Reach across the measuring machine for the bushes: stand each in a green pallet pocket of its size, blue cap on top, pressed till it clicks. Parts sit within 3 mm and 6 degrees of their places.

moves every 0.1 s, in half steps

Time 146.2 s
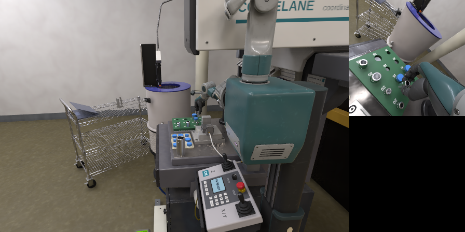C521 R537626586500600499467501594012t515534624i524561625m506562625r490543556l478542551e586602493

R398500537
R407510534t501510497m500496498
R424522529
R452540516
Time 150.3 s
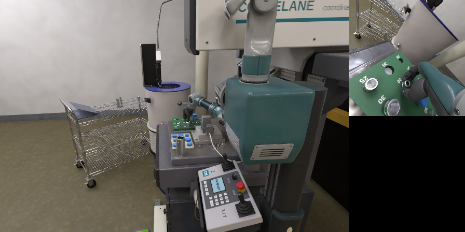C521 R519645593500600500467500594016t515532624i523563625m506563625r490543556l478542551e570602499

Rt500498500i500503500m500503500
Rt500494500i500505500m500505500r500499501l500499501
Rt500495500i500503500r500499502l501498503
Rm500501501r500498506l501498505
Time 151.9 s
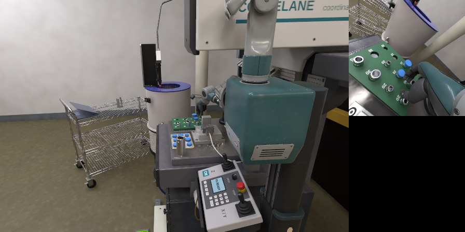C521 R544632583500600501479499598025t515527624i524567625m506567626r490540566l478539559e587605489

R602500458498520499500
R600500459500520500500
R602500463500522500500
R603500469500522500500
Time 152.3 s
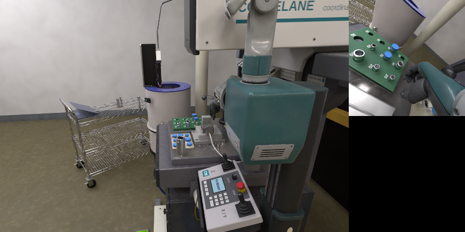C521 R565632575499600501493499600025t515527624i524567625m506567626r490540566l478539559e597608478

R604498477498522499500
R607500487498520499500
R607498500500520500500
R607500510500518500500
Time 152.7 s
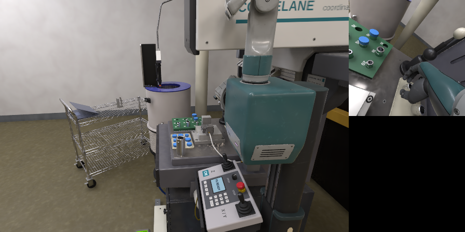C521 R587633573499600500508500600025t515527624i524567625m506567626r490540566l478539559e603608471

R602498519500516500500
R597500525501514498500
R584504525501512498500
R568510520501510498500
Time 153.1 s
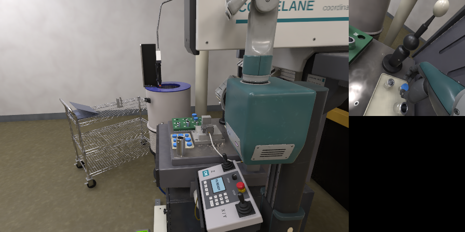C521 R606634578499600500517500599025t515527624i524567625m506567626r490540566l478539559e607603473

R544514512
R525516504
R507512501
hold
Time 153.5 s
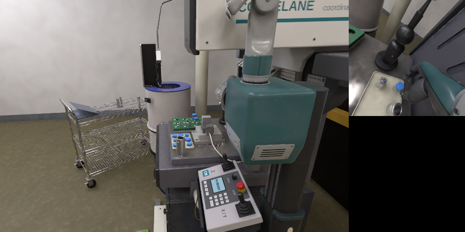C521 R611637580499600500518500598025t515527624i524567625m506567626r490540566l478539559e607602474

R497502498
hold
hold
R498498499
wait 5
R496498499
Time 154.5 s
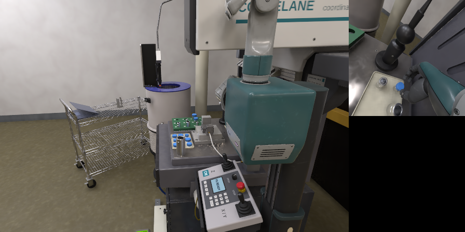C521 R611637580500600500518500598025t515527624i524567625m506567626r490540566l478539559e607602474

hold
R495498496
hold
hold
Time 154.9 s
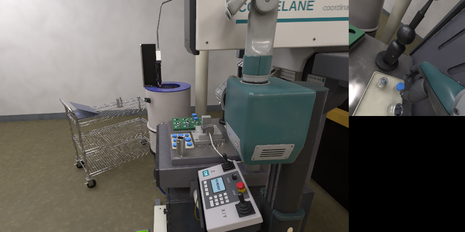C521 R611637580500600500518500598025t515527624i524567625m506567626r490540566l478539559e607603474

R498498499
R498504499t500496500i500504500m500504500
R497512498
R497522495i500503500
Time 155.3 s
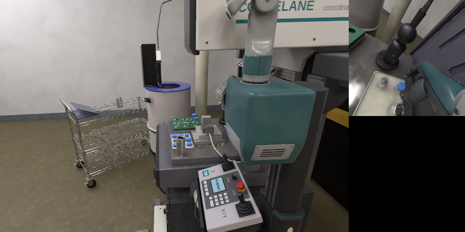C521 R611639580500600500518500598032t515523624i524571625m506571626r490540566l478539559e606603474

R497526495
R498526496
R497518498
R498510496
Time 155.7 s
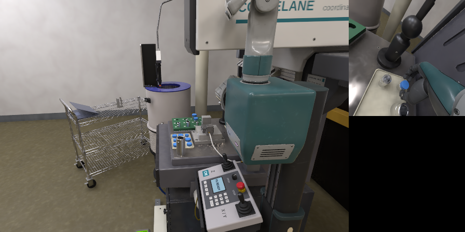C521 R611643580500600500518500598033t515523624i524571625m506571626r490540566l478539559e605605473

R498504496
hold
hold
R498498499
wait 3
R498500499t500506500i500495500m500495500
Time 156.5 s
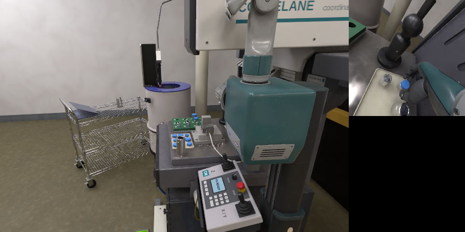C521 R611644580500600500518500598033t515523624i524571625m506571626r490540566l478539559e605605473

R500502500
Ri500495500m500495500
Rt500504500i500495500m500495500
Rt500506499i500497500m500497499
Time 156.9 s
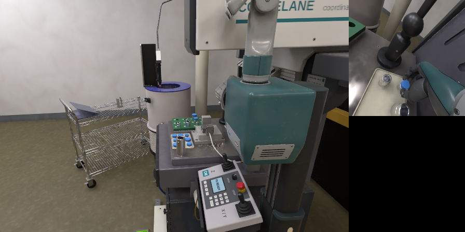C521 R611644580500600500518500598022t515528624i524565625m506565626r490540566l478539559e605605473

Rt501515496i499493498m500493497r500500497l501500498
Rt502523492i498490496m500490495
Rt502519493i499491497m500491496r500500497l501501497
Rt502519494i499490497m500491497r500500497
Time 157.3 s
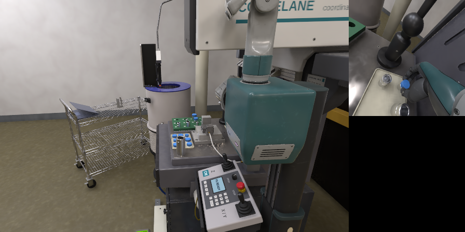C521 R611645580500600500518500598018t515531624i524564625m506564625r490540563l479539557e605605473

R498496496t502517494r500500497l501500498
R497482498r500500497l500500498
R498464499t501517495r500500497l500500498
R497436498t501516496i498491498m500492497l500500498
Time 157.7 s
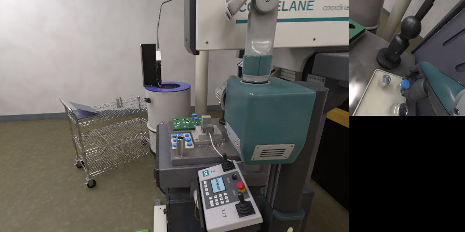C521 R611641580500600501518500598018t515531624i524564625m506564625r490540560l479540554e606604473

R494420495t501515496i498492498r500501497l500501498
R479418491500498500500t501514496m500493497l500501498
R458434485500494500500t501512496i499494498m499494498
R429454477498484499500t501510497i499495498m499495498r499501499l500501499
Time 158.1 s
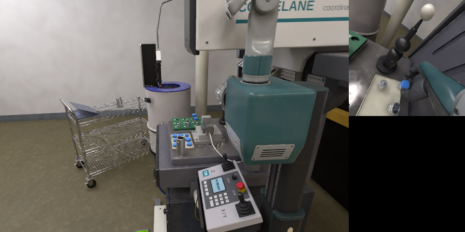C521 R608627579500600501517499599018t515530624i524564625m506564625r490541557l478541552e609600474

R404472470498476499500t501509498m500496499l500501499
R389486469500470500500r499502499
R386496474499466502500t501512497i499494499m500495498
R386500487499464502500m500494498
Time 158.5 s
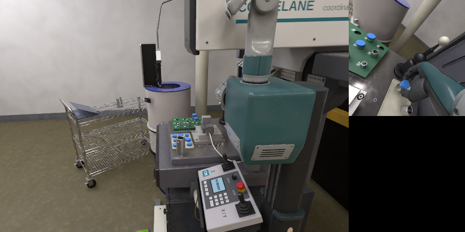C521 R587623574500600501498499600019t515530624i524564625m506564625r490542556l478542551e607602473

R385500501499464502500
R385498517500466500500t501510497m500495498
R387498528500470500500t501509497i499495498m500496498
R392498537500476500500t501508498i500496499
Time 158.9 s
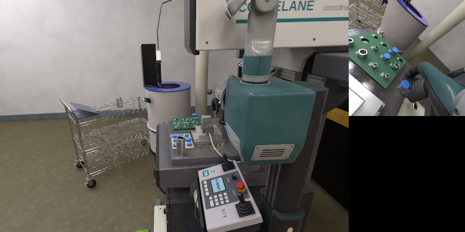C521 R564623577500600500474500597019t515530624i523564625m506564625r490543556l478542551e601602481

R394498544500484500500t501507498m500497499
R396498548500492500500t501511497i499495498m500495498
R395498550t501512497i499494498
R396496548502500501500
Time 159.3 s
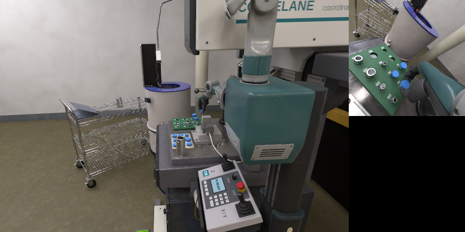C521 R543623587500600499467501594019t516530624i524564625m507564625r490543556l478542551e589598494

R396496548t501513496i499493498m499494498
R398498549t501514496
R398498549e418452555
R396498548
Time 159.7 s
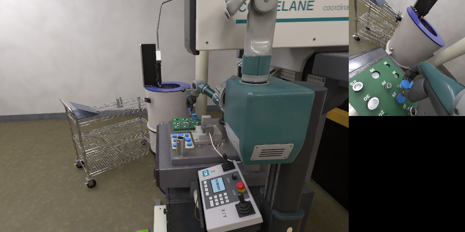C521 R522623597500600499467501594018t516530624i524564625m506563625r490543556l478542551e573591505

R397500547
R408510542
R423520536
R454534523
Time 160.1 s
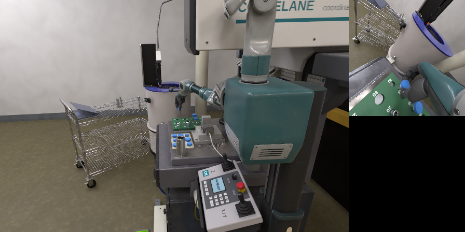C521 R503626607500600499467501594018t516530624i524564625m506563625r490543556l478542551e555580513

R481544511
R498548499
R502536494
R503520492
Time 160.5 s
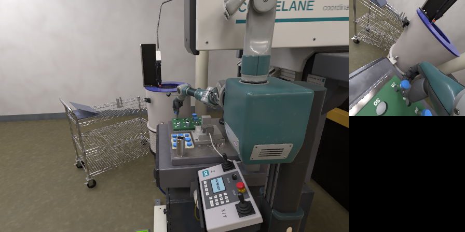C521 R500634609500600500467500594018t516530624i524564625m506563625r490543556l478542551e549580513

R503508492
hold
hold
R503498492
Rt500513496
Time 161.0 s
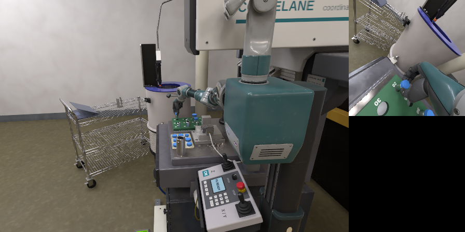C521 R500636609500600500467500594018t516530624i524564625m506563625r490543556l478542551e548580513

hold
hold
hold
R506502489503500500500
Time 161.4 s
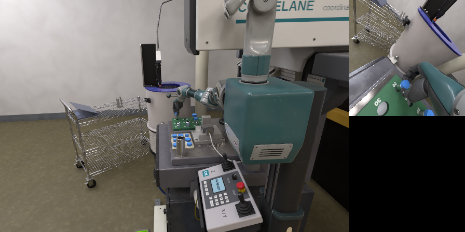C521 R500636609500600500467500594018t515531624i524564625m506564625r490543556l478542551e548580513

R508506486506500499500
R507510488
R503506492
R502510494
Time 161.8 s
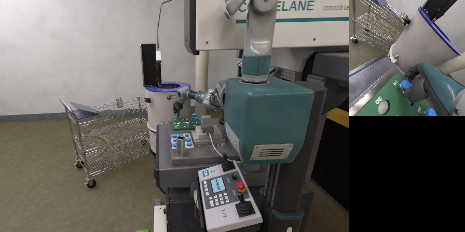C521 R501638608500600502467498594018t515531624i524564625m506564625r490543556l478542551e551583512

R503516492
R503518492
R502516494
R502508494
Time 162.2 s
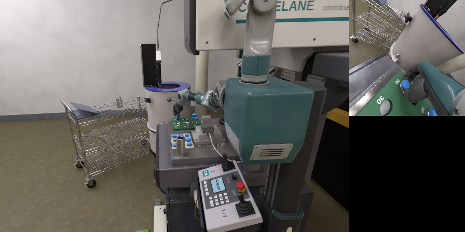C521 R501642608500600502467498594018t515531624i524564625m506564625r490543556l478542551e549584511

hold
hold
hold
hold
R506498492
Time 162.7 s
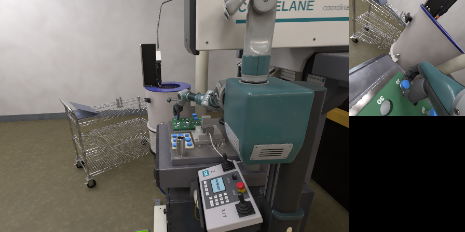C521 R501642608500600502467498594018t515531624i524564625m506564625r490543556l478542551e549584511

R507496491
R509496489
hold
hold
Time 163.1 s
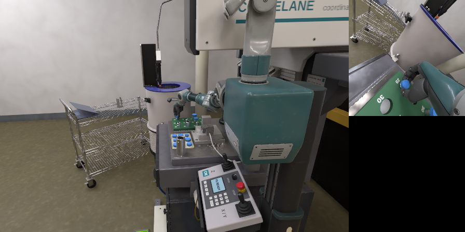C521 R501642608500600503467498594018t515531624i524564625m506564625r490543556l478542551e551584511

Rt501511497
Rt501505499i499497499m500497499
Rt500499500i500501500m500501500
Ri500501500
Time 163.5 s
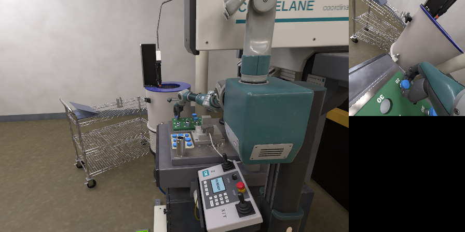C521 R502642608500600503467498594021t515530624i524566625m506565626r490543556l478542551e551585511

Rt500498500i500501500m500502500
Rt500498500i500502500m500502500
Rt500496500i500503500m500503500
Rt500497500
hold
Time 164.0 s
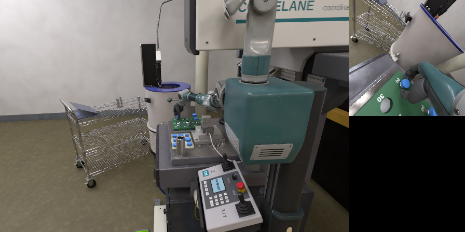C521 R502642608500600502467498594028t515526624i524569625m506569626r490543556l478542551e551585511

hold
hold
R502486494
R502472494
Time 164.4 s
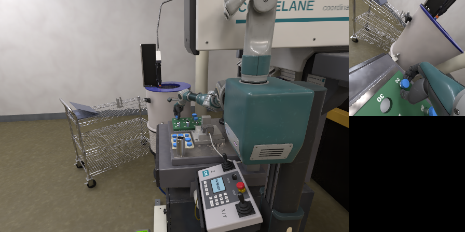C521 R502641608500600502467498594028t515526624i524570625m506569626r490543556l478542551e551584511

R514460488500500500500
R532456479
R558462464500504500500t500499500i500499500r500500503l501498502
R584474451499508502500r500499504l500499503
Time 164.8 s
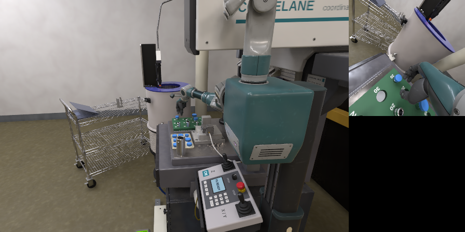C521 R509633604500600503469498595029t515526624i524569625m506569626r490542557l478541552e561585510

R603488446497512500500r500498507l501498506e600532464
R606496446497514500500l500500504
R605498447498514499500t500499500r500501503l500500502
R603500446498514499500r500500502l500500502
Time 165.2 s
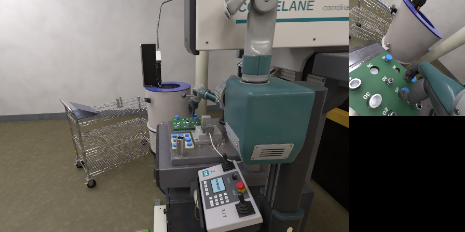C521 R531632593500600502478498597029t515525624i524569625m506569626r490542563l478540556e582593501

R603502446498516499500r500500502
R604502445499518502500
R603502446499518502500l500500501
R602502448497518500500r500499501e560512443
